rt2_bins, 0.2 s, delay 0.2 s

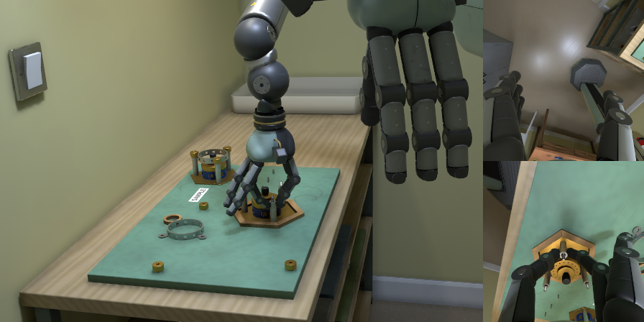R 411 -238 64, 1 0 -100, 99 17 1, 7, tips 0 -14 145, 23 88 140, 0 11 147, -23 83 143. L 379 412 382, 0 0 -100, 0 -100 0, 126, tips 0 76 145, 23 -74 147, 0 -74 147, -23 -74 147. Base. Camera 543 924 540, -6 -95 -32, -99 9 -6

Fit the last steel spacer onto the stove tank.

0 128 128 127 128 128 128 237 128 125 128 128 128 128 128 131 129 128 128 128 128 128 128 128 128 128 0 128 128 128 128 128 128 128 128 128 128 128 128 128 128 128
